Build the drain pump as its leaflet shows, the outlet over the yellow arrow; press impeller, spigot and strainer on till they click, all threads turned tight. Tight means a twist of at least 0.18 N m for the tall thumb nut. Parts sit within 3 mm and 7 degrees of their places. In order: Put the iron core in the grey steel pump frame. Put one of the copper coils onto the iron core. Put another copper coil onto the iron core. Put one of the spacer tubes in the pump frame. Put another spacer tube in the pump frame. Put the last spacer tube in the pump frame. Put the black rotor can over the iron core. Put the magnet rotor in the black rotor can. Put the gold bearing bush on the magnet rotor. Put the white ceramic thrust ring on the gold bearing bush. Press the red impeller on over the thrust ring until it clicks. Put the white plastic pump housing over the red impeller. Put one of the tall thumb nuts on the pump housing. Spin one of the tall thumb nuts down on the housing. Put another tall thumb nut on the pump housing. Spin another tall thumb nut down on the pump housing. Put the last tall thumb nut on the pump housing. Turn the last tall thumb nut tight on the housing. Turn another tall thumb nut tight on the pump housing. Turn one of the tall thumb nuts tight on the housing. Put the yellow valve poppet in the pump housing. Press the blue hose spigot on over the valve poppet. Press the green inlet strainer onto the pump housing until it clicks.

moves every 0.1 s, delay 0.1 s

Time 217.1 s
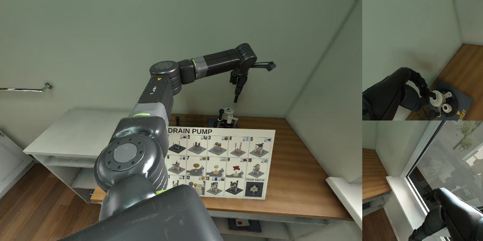C541 R624544227500600500591500542096t515488623i521606624m504606625r487607622l472604602e601535148 L577590409500600500459500409019t515471624i523437625m507438626r490457556l478459551e492551362 E565541

L515542496
L505548498i500505499m499508496e504515499
L500542499500500499500e502511500
L499533499
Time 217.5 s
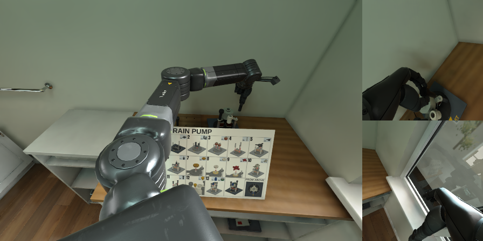C541 R624544227500600500591500542096t515488623i521606624m504606625r487607622l472604602e600535148 L581608408500600500459500409019t515471624i524437625m506438625r490457556l478459551e495556361 E565541

L499521498
hold
hold
hold
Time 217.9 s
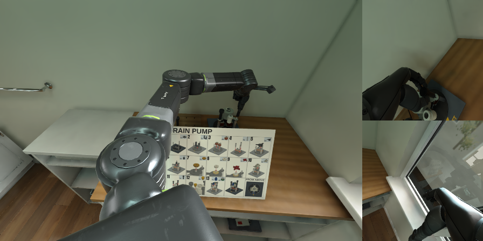C541 R624544227500600500591500542096t515488623i521606624m504606625r487607622l472604602e600535148 L581613408500600500459500409018t515471624i524437625m506438625r490457556l478459551e495558361 E565541

L499498499
hold
hold
hold
L498498499
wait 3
